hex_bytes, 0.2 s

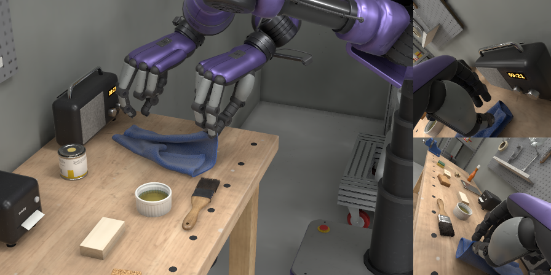R 24 833 1597, -28 93 -24, -72 -37 -59, 0, tips 30 76 214, 42 99 219, 9 92 216, -18 75 98, -39 74 89. L -194 841 1737, -24 96 -18, 76 30 58, 30, tips 26 -54 218, 42 -110 219, 11 -110 220, -17 -70 115, -38 -69 104. Camera 940, 0 48 88, 100 0 0

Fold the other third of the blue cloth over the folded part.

800800800800800800FFF8008008008008008008008008008008008008008008008017FA802800800800CF37FF8107FF8007E88008007E6801800800800800800800
